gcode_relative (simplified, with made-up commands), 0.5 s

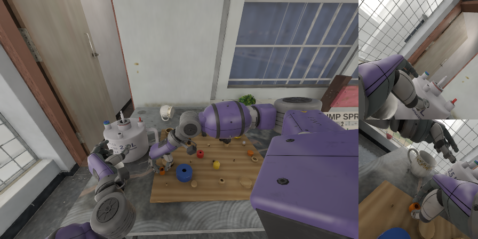R 444 -254 34, 0 0 -100, 72 70 0, 15, tips 15 30 124, 24 60 126, 6 60 126, -10 40 62. L 560 -159 148, 61 -78 -13, -79 -59 -19, 41, tips 15 -8 125, 15 -86 126, 6 -44 75, -10 -40 66. Base. Head -48 31. Camera 182 -67 443, 58 -64 -51, -74 -67 0

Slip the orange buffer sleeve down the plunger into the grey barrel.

T1 G91 G1 X24.2 Y1.5 Z48.8 A0.0 B0.0 C0.0 S0.2
T1 M100 (thumb) 0.2 1.0 0.4
T1 M100 (middle) 0.0 -1.2 -1.0
T1 M100 (ring) 0.0 1.0 -3.7
T2 G91 G1 X0.0 Y0.0 Z0.0 A0.0 B0.0 C0.0 S41.0
